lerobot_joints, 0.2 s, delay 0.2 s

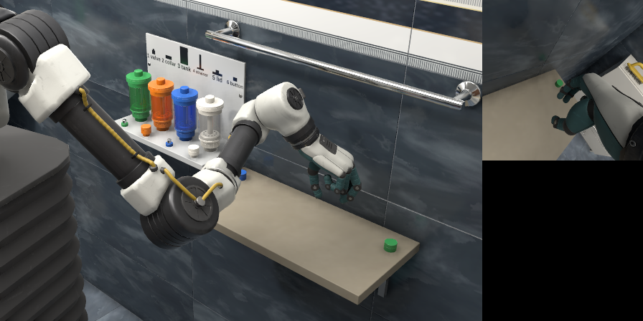R joints 8 42 99 6 -91 78, 430 -539 112, 8 1 -100, 26 -97 1, 35, tips 15 22 124, 24 72 125, 7 72 125, -10 40 66, -21 39 59. Torso joints 357. Base. Camera -645 -869 760, 79 39 -46, 45 -89 2
{"j1.pos": 7.9, "j2.pos": 41.7, "j3.pos": 99.2, "j4.pos": 6.3, "j5.pos": -91.4, "j6.pos": 78.1, "grip.pos": 36, "thumb_x.pos": 15.3, "thumb_y.pos": 22.1, "thumb_z.pos": 124.3, "index_x.pos": 23.6, "index_y.pos": 71.6, "index_z.pos": 125.3, "middle_x.pos": 6.6, "middle_y.pos": 71.5, "middle_z.pos": 125.2, "ring_x.pos": -9.8, "ring_y.pos": 39.8, "ring_z.pos": 65.8, "little_x.pos": -21.0, "little_y.pos": 38.8, "little_z.pos": 59.3, "t1.pos": 356.9, "forward.pos": 0.0, "left.pos": 0.0, "turn_left.pos": 0.0}

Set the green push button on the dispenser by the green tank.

{"j1.pos": 8.0, "j2.pos": 41.6, "j3.pos": 99.3, "j4.pos": 6.1, "j5.pos": -91.6, "j6.pos": 78.0, "grip.pos": 36, "thumb_x.pos": 15.2, "thumb_y.pos": 22.0, "thumb_z.pos": 124.2, "index_x.pos": 23.3, "index_y.pos": 70.9, "index_z.pos": 125.1, "middle_x.pos": 6.6, "middle_y.pos": 71.3, "middle_z.pos": 124.9, "ring_x.pos": -9.9, "ring_y.pos": 39.7, "ring_z.pos": 65.8, "little_x.pos": -20.7, "little_y.pos": 38.8, "little_z.pos": 59.3, "t1.pos": 356.9, "forward.pos": -3.5, "left.pos": -22.8, "turn_left.pos": 0.0}
